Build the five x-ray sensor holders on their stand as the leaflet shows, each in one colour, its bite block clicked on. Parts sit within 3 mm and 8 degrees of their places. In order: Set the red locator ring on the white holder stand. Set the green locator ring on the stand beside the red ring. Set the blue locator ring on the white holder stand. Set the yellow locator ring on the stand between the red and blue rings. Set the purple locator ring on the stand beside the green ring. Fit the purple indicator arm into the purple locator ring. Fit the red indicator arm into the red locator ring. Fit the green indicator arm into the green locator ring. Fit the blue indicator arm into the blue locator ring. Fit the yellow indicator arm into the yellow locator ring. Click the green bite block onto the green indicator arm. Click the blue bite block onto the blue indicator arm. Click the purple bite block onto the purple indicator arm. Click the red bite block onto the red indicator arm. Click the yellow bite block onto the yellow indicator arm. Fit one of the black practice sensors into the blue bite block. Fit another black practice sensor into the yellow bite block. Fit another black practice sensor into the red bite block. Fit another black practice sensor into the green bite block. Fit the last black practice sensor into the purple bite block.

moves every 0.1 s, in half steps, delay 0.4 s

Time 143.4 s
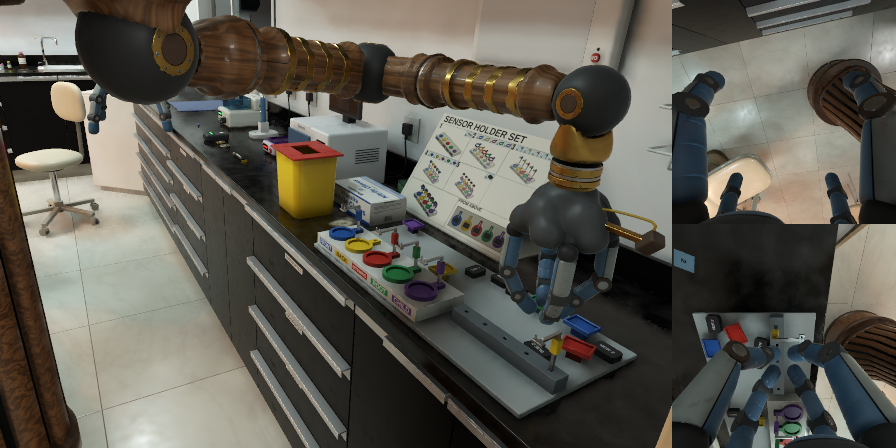C522 R580591393503600502404502527020t500480679i520500679m500520679r480500678e518522477 L380561543500600500590500456196t500610679i610500679m500390679r390500679e277480534

hold
hold
hold
R498498501
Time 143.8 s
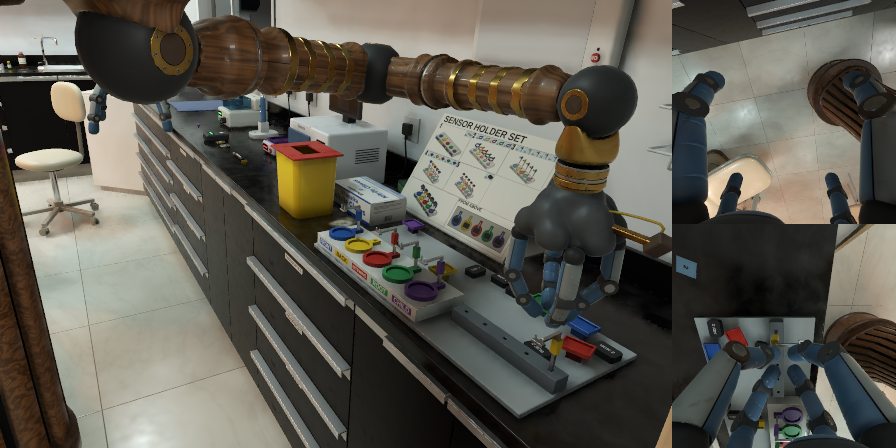C522 R580590393503600502404503527020t500480679i520500679m500520679r480500678e519522476 L380561544500600500590500456196t500610679i610500679m500390679r390500679e277480534

hold
R497500499
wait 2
R503508492
R505520487
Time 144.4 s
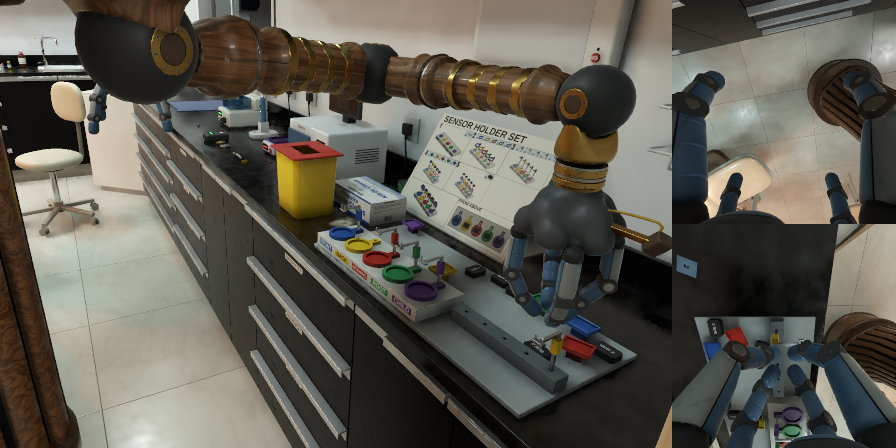C522 R580590393503600502404503527020t500480679i520500679m500520679r480500678e519522476 L380561544500600500590500456196t500610679i610500679m500390679r390500679e277479534

R505532487
R502536490t500502500i497500500m500497500r502500500
R499526494t500505500i495500500m500495500r504500500
R501512497499502498500i495500500
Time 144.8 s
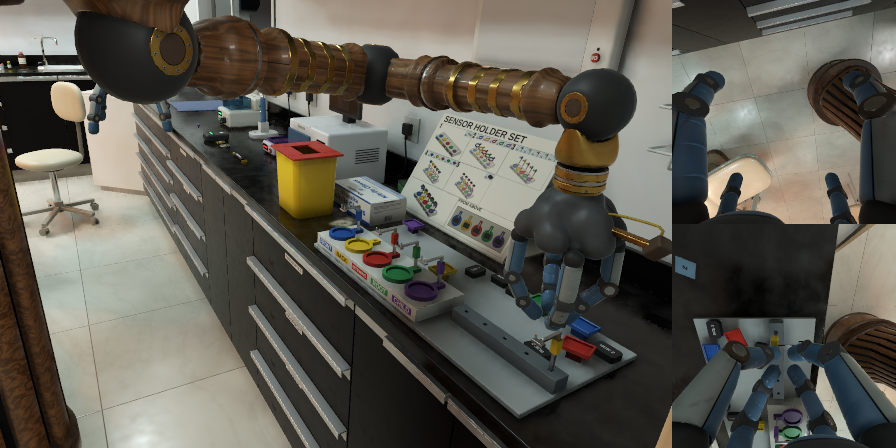C522 R581594392503600502404503527020t500480679i520500679m500520679r480500678e520523475 L380561543500600500590500456196t500610679i610500679m500390679r390500679e277480534

R499506498t500505500i495500500m500495500r504500500
R497504499t500505500i495500500m500495500r505500500
Rt500501500i498500499m500498499r501500500
Rt500504497i492500495m501492495r507499496
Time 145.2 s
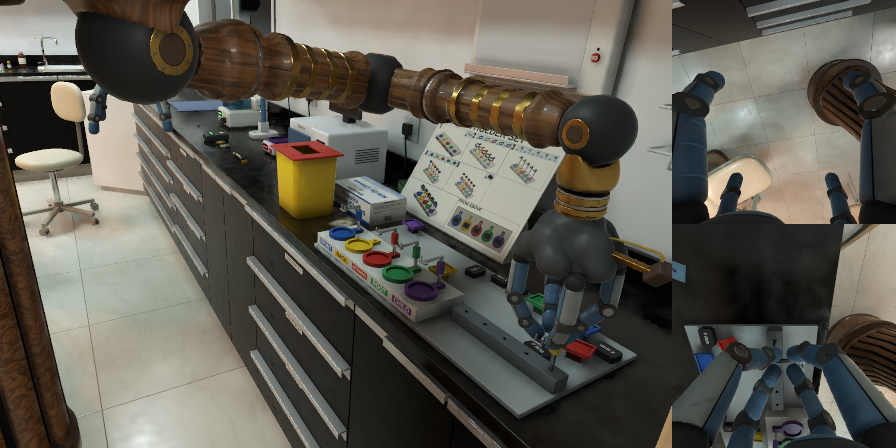C522 R582599391504600501404503527013t500484679i517500679m500517679r482500679e520526474 L380561543500600500590500456196t500610679i610500679m500390679r390500679e277480534

Rt500509494i486501491m501486490r513499491
Rt500512492i484501489m501483489r517499489
R499496498t500511493i485502491m502485491r515498491
R497486499i486503492r513498492
